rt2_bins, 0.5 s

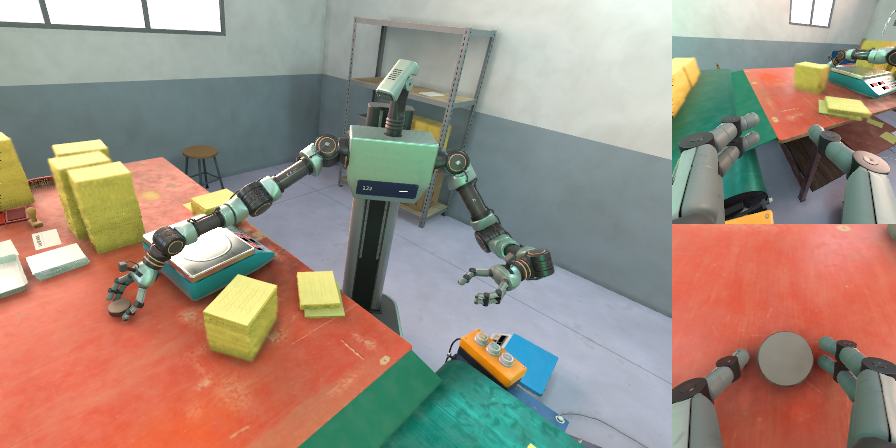R 587 -800 799, 47 -51 -72, -68 -73 8, 76, tips 0 -48 145, 12 46 147, -12 46 146. L 575 209 957, 35 -91 -24, -93 -36 0, 54, tips 0 36 146, 12 -35 146, -12 -35 147. Camera 1373 -211 1591, -87 2 -50, -2 100 9

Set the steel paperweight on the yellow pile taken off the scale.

0 128 128 128 128 128 128 130 128 132 128 128 121 128 128 124 128 128 128 128 128 128 128 148 128 128 128 128 128 128 128 128 128
